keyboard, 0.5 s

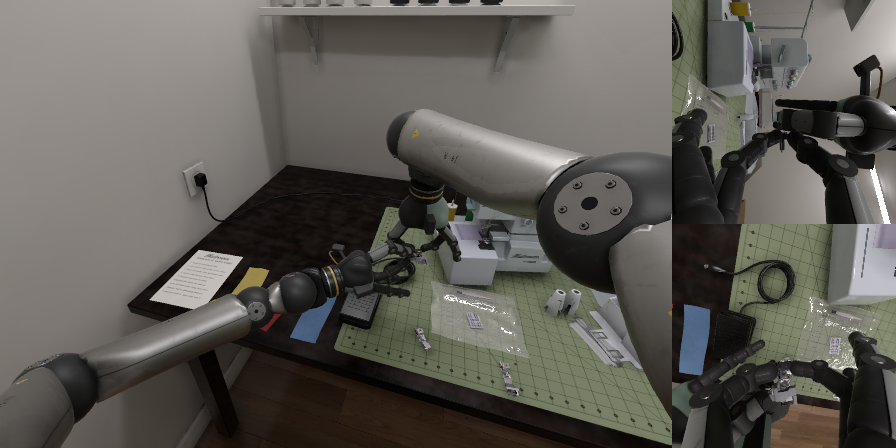R 174 418 534, 7 99 14, 100 -7 2, 11, tips 0 -15 129, 23 79 145, 0 14 132, -23 77 145. L 142 414 506, 93 -7 36, -4 -99 -11, 4, tips 0 13 145, 23 -88 139, 0 -9 148, -23 -90 139. Camera 594, 0 55 84, 100 0 0

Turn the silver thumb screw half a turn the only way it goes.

R> x11 middle 0 -1 -1 L> z13 thumb 0 7 0 index 0 -8 -5 middle 0 -6 0 ring 0 -9 -8
